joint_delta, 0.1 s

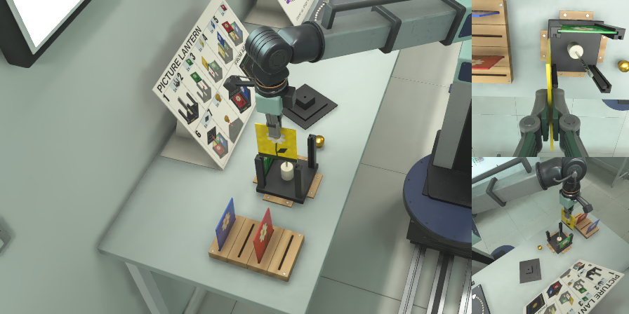R joints 38 106 161 161 0 -106 48, 642 -462 253, 0 0 -100, -100 -7 0, 2. Torso joints 634. Camera 1430 -112 1186, -56 -33 -76, -39 92 -11

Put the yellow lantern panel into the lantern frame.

R504494497497500507531498
